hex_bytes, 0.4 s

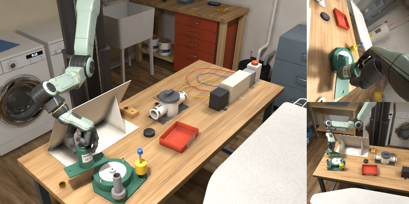R -278 789 928, 1 95 -31, 100 1 4, 32, tips 23 21 149, 24 91 150, 8 54 76, -14 51 67. Base. Camera 1819, -1 53 85, 100 1 0

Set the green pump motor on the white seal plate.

874B917E56F28014BCDB1800800800800800800800800800800800800800800800
